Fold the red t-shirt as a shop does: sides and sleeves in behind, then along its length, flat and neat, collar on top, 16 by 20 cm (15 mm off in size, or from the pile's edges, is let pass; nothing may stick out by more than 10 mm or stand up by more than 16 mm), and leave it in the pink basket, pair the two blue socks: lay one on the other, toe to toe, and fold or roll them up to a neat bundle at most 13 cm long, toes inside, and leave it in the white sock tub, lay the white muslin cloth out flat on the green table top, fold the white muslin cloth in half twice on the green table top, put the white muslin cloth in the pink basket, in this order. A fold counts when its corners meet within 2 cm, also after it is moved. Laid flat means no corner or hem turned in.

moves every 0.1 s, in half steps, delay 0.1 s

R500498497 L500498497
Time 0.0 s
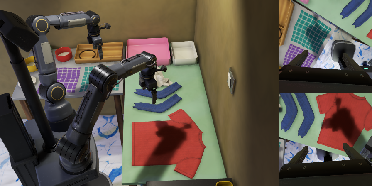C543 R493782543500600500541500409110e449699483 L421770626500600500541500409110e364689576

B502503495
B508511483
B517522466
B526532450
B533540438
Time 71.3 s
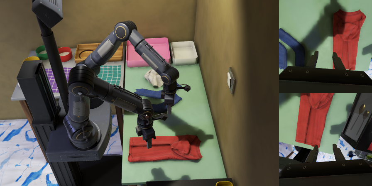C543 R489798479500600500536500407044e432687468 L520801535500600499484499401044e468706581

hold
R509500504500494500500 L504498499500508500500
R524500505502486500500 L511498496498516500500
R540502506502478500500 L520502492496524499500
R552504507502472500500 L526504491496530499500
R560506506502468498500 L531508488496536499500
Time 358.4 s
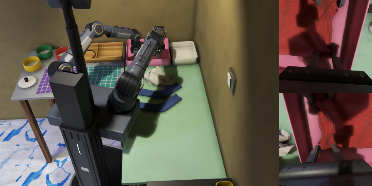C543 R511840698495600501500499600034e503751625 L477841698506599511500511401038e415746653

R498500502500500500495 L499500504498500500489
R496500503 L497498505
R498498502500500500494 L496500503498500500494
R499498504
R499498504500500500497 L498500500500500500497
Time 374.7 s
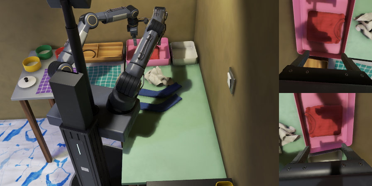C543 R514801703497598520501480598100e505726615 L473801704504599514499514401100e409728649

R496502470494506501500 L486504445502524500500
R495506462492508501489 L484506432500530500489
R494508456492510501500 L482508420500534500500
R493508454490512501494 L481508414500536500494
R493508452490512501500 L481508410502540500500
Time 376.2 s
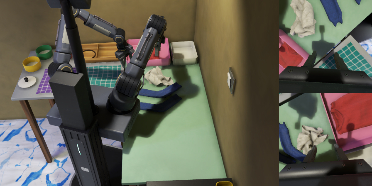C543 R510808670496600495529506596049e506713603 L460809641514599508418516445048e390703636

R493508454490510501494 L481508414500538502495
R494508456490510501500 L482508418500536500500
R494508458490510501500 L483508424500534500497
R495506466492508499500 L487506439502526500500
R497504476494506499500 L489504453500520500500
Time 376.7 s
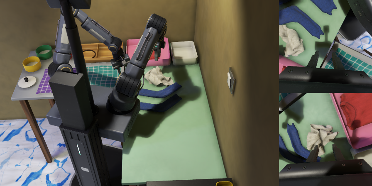C543 R509811659494599487537514592043e506711600 L456811621515599505405516472040e391700632

R496500486 L494502475500510500500
R497498494498502500497
L498500498
hold
hold
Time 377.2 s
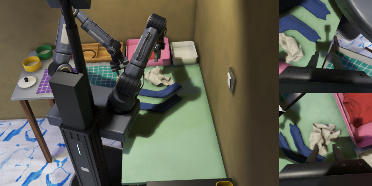C543 R509811658494599486539516591043e506711600 L456811618515599504404516476040e392700632

hold
hold
hold
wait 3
B500500496
B498501486
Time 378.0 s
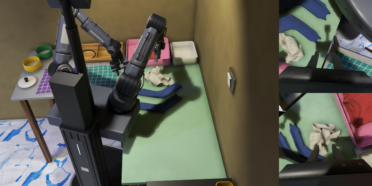C543 R509811658494599486539516591040e506711600 L456811618515599504404516476040e392700632

B496502471
B494504455
B492505442
B491506433
B490506426
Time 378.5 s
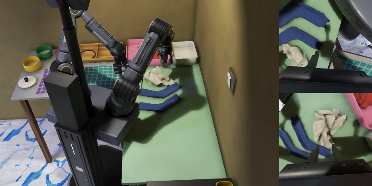C543 R522811638492599487554516583040e510711582 L463811608516599502402516492040e402700632

B490506425
B490506427
B491506434
B492505442
B494503455
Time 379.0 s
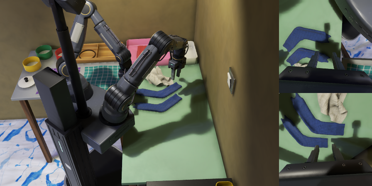C543 R535811606489599489572515567040e509711554 L470811591516599498403516517040e417700629

B496502468
B498501484
hold
hold
hold
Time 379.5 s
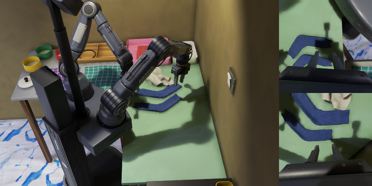C543 R537811598488599490576516563040e508711548 L472811587516599497404516522040e421700628

hold
R497512500502500499500 L499514498
R498530501 L499530498501500502500
R500550503502498496500 L502548499501500504500
R500560503504496495500 L502560499502500506500
R498570504504496495500 L502572499502500506500
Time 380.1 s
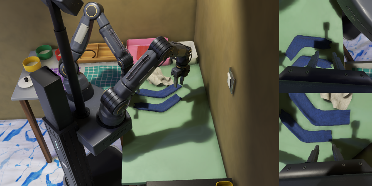C543 R537819598490599491576513564040e511714550 L472819587513599497404514522040e429704626

R500574503504498495497 L502574496502500506500
R500574503505498494500 L503572498500500507500
R500568503505498494500 L502568499502500506500
R497552502505498497500 L500554500501500504500
R497540502503498498500 L499540498
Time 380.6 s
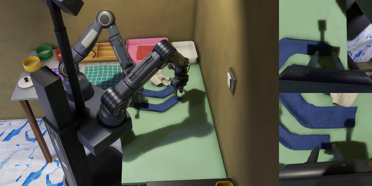C543 R538837599494600495575508566037e515722555 L473837587507600499403507523040e443715622

R498520501 L499520498
R498504501
L497500500
hold
hold
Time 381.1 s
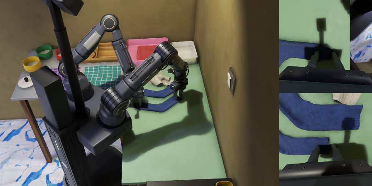C543 R538841599495600496574507567037e515724556 L473841587507600498403507523040e444717621

hold
R497500500
R497502500 L497500500
R497504500 L497502500
R499504498 L497504500
R499504498 L500504500
R497504500 L500504500
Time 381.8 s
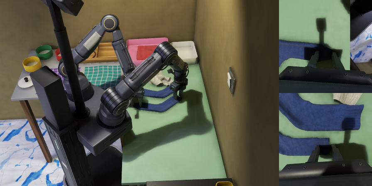C543 R538842599495600496574507567037e516725556 L473842587507600498403507523040e445717621

hold
R497500500
L497500500
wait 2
R498500501
R498502501 L497502500
R497504500
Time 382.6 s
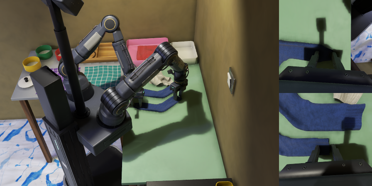C543 R537843599495600496574507567036e516725557 L473843587507600498403507523040e445718621

L500504500
L500504500
hold
hold
hold
R497504500500500500497 L500504500500498500494
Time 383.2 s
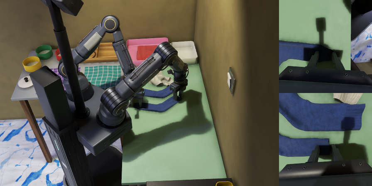C543 R537843599495600496574506567036e516725557 L473843586506600499403506523040e446718621

R496504498 L503504500
R495502496498500501493 L504504499499500498490
R494502495498500501500 L504502499500500497490
R494502495498500501494 L506502498500500497490
R494502495 L505502497499500498497
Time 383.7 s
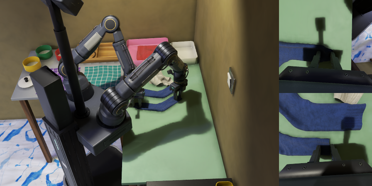C543 R537843599495600496574506567026e515725557 L474843587506600499403506522031e446718621

R494502495500500500495 L505500497499500498490
R492502496 L503502498499500498490
R494504495500500500497 L503502498
R494504495 L506502498
R494502495500500500496 L503502500500500500493
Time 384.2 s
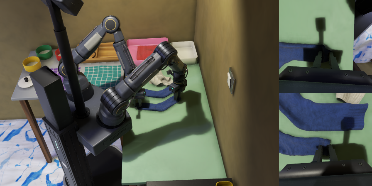C543 R536843598495600496574506567018e515724556 L475843586506600498403506522021e446719621

L504502499
R495504496500500500497 L504502499500500500490
R494504495
R494504495500500500497 L502502499500500500491
R494502495 L500502500
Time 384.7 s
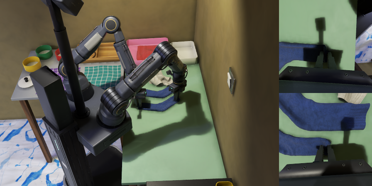C543 R535843598495600496574506567006e515724556 L477843586506600498403507522007e446719621

R495502496500500500497 L502502499500500500497
R495504496 L502502499
R495504496 L502502499
R494502495 L502502499
L502504499
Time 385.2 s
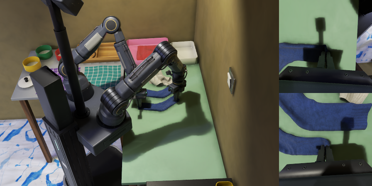C543 R535843597495600496574506567003e515723556 L478843586506600498403507522003e447720621

L500502500
R496504498
hold
hold
hold
L500504500
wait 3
R498494497498500501500 L497494500
R498482497 L498484501500500497500
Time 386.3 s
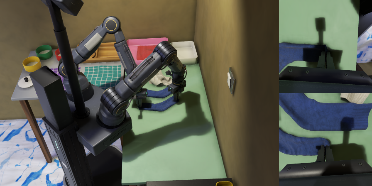C543 R534843597495600496574507567003e515723555 L478843585506600498403507522003e447720621

R499468498497500502500 L498470501500502497500
R497458500 L498458501500502497500
R500454500497502502500 L498454501499502496500
R500452500495502503500 L500452503
R504448502495502503500 L503448505498500494500
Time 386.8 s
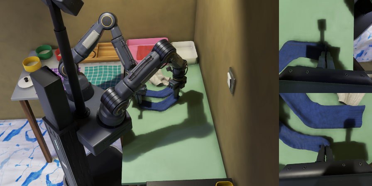C543 R535833596492599493575510566003e513718553 L478833586510600498403510524003e440713624

R506446505496500505500 L506448508498500494500
R512446506496500505500 L509448509498502494500
R516446506496502505500 L514446512498502494500
R517454507495502503500 L517452513498502494500
R516460508495502503500 L514460517498502494500
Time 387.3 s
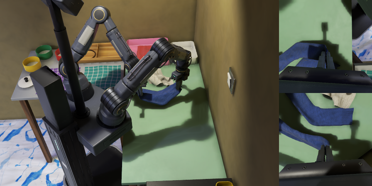C543 R539820598488599490575516564003e511715550 L481820589515599496404515525003e431707629

R509472513496502505500 L508474521498500494500
R503482518496502505500 L501482526498500494500
R497490520496502505500 L497490527498500494500
R495494521497502502500 L494494526499500496500
R495498513498502501500 L494498516500500497500
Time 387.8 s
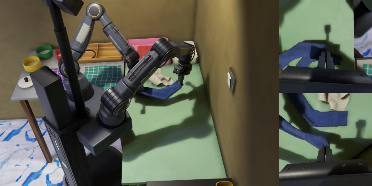C543 R540815602484598487575521563003e512718554 L482815595520598495405520525003e425705633

hold
hold
hold
hold
R499498498
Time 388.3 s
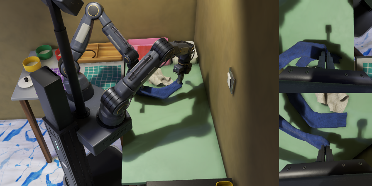C543 R540815603484598486575521562003e512718554 L482815596520598495405521525003e424705633

hold
hold
R500500500
hold
hold
hold
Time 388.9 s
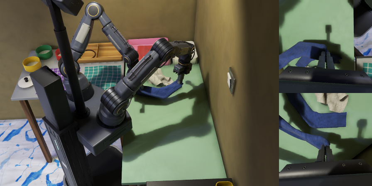C543 R540816603484598486575521562003e512718554 L482815596520598495405521525003e424705633

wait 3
R496500505 L497500507
R495502513498502501500 L496504515500500497500
R493506525 L495508523499502496500
R495510531498500501500 L495510528498502494500
R496514532498500501500 L495514531497502492500
R495516531498502504500 L493516532
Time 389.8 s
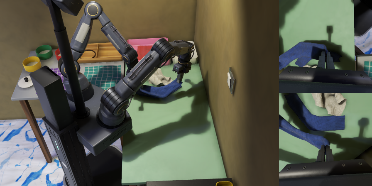C543 R539817609483597485576522562003e512723560 L482817601523597494406524526003e422705637

R494518529 L494520529498500494500
R494522529 L495522528498500494500
R494526526498500501500 L496526525
R495528523497500502500 L495528523499500496500
R495530523498500504500 L495530523499500496500
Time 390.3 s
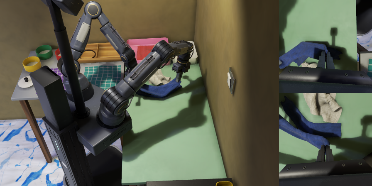C543 R538823616481597484576525560003e513732567 L481823608527596492408528526003e422708640

R494530522498500504500 L495530523499500496500
R495530521498500504500 L496530522498500494500
R495530521498500504500 L495530521498500494500
R496532518496500505500 L497532520500500493500
R497532517496500505500 L497534517500500493500e527508483
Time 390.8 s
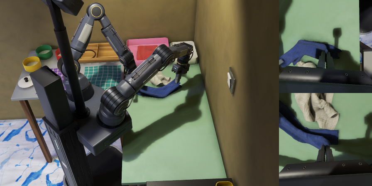C543 R537832622477596482574529560003e513743573 L480831614531594491409533525003e425710640

R497532512495500503500 L497532512498500494500e526512489
R496530508495500503500 L494530509e512528521
R498524504 L496524505499500496500e500534542
R498518501500500503500 L498518504e496534542
R498510501 L499510498e497520524
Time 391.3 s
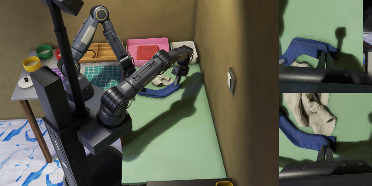C543 R537839625474594478573534559003e513753578 L480839617536593490410537525003e428716644

hold
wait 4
L499500498
hold
hold
hold
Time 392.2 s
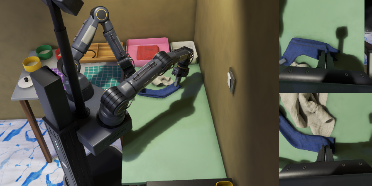C543 R537840625473594479573534559003e513754578 L480840617536593490411537525003e428717645

R498496497500500500510 L497500500500500500510
R498496497500500500509 L497500500500500500509
R499496498500500497500 L497498500
R501496502502500496517 L494498499501500504519
R502494503505500494500 L490498500501500509500e520476456
R504494502507500493500 L493494500504500509500e516480461
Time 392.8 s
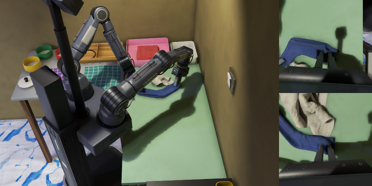C543 R538840625476595480574532559012e513751577 L479840617533594490409534525012e430714640

R505494504506500491500 L491494501505500511500
R507492507509500489528 L487492502506500515524
R514490512511500485500 L477490506506500523500
R518480514513500483510 L473482504505500524510
R514474512512500486500 L475476503504500519500
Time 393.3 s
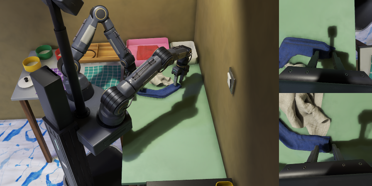C543 R541837628486598488577518561046e512744575 L475837619518598495405519527046e427715645

R509464506509500489500 L484466502503500515500
R501454502505500494500 L494454499503500510500
R496456498502500496500 L500458497
R496476498502500499500 L499478498
hold
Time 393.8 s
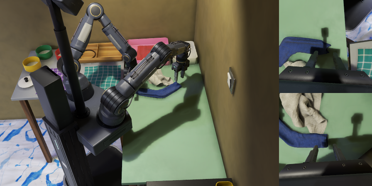C543 R542829629492599493578511562046e511735572 L473829619510599497404511527046e421712646

hold
R499498498
R497496490 L499502498
R499492474 L502506499
R499488454 L503512498
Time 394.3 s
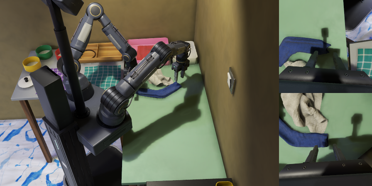C543 R542828627492599493578511562046e511733571 L474830619510599497404511527046e422713646

R497486438 L503516498
R497482424 L503520498
R496480415 L505522497503500500500
R496480409 L505524497
R496480412 L505524497
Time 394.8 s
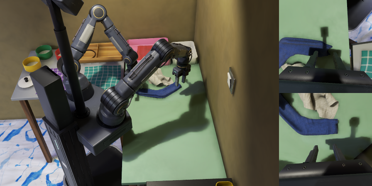C543 R541824607492599493578510562046e512720557 L475835618510599498404510527046e427716645

R498480415500500500500 L503522498
R497482421 L503520498
R497484431 L500518497
R496486444 L500514497
R496490464 L502510499
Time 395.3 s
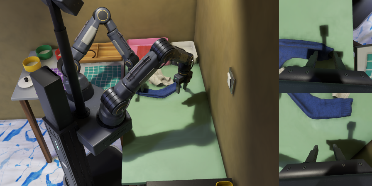C543 R541820589492599494578510562046e511711543 L476840618510599498404510527046e431719644

L500504500
hold
hold
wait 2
L499500498
L499504498
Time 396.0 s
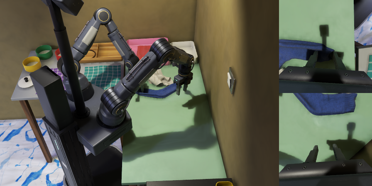C543 R541820587492599493578510562046e511710542 L476841618510599498404510527046e432719644

hold
L498504501
L498504501
L497504500
L499504498
